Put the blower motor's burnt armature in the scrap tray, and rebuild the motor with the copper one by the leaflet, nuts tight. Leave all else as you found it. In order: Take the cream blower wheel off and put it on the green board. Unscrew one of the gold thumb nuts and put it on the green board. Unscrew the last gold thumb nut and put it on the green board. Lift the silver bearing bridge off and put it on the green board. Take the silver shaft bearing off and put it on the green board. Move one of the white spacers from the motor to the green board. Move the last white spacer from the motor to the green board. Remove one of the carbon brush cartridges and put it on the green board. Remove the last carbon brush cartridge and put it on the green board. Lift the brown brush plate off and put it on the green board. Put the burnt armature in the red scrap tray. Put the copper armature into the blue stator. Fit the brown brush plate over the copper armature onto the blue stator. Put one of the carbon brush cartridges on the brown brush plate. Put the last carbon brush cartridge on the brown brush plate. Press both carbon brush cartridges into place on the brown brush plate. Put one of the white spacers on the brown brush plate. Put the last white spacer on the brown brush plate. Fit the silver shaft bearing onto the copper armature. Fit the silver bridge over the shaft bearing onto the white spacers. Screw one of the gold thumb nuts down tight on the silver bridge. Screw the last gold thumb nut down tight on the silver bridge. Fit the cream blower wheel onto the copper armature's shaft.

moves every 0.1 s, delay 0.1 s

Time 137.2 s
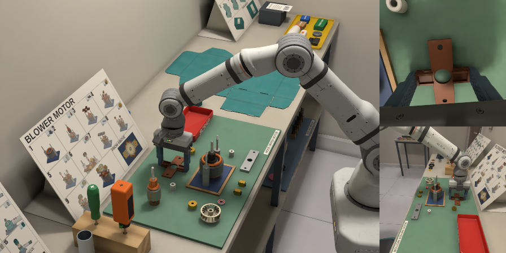C533 R486762591500600500408500539077e568660582

hold
hold
R500501500500500500515
hold
hold
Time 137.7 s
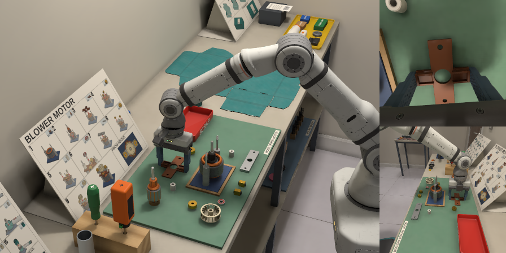C533 R486762591500600500408500539082e567660582

hold
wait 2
R501496499
R501486499
R501471499499500501460
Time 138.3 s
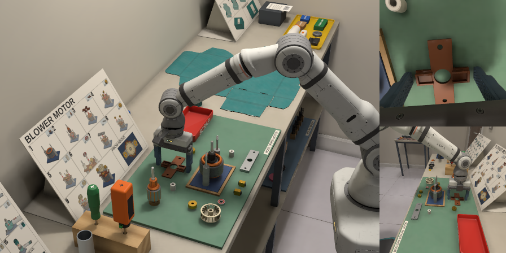C533 R486762591500600500408500539092e568660582

R502459499496500502460
R507449496492500503460
R514443493488500505460
R523444489484500507462
